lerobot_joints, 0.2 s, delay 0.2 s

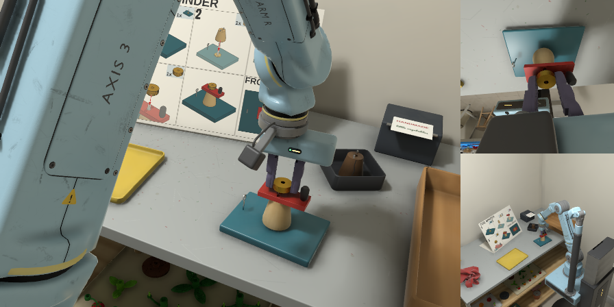R joints 12 24 1 113 -14 49 -28, 501 -84 915, 0 0 -100, 9 -100 0, 26. Torso joints 453. Base. Camera -37 -213 1287, 80 30 -52, 40 -92 7
{"j1.pos": 11.6, "j2.pos": 24.0, "j3.pos": 1.0, "j4.pos": 113.2, "j5.pos": -13.5, "j6.pos": 49.5, "j7.pos": -28.4, "grip.pos": 36, "t1.pos": 453.0, "forward.pos": 0.0, "left.pos": 0.0, "turn_left.pos": 0.0}

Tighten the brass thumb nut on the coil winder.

{"j1.pos": 1.3, "j2.pos": 26.1, "j3.pos": -12.8, "j4.pos": 110.8, "j5.pos": -5.2, "j6.pos": 51.4, "j7.pos": 16.4, "grip.pos": 1, "t1.pos": 452.8, "forward.pos": 0.0, "left.pos": 0.2, "turn_left.pos": 0.0}
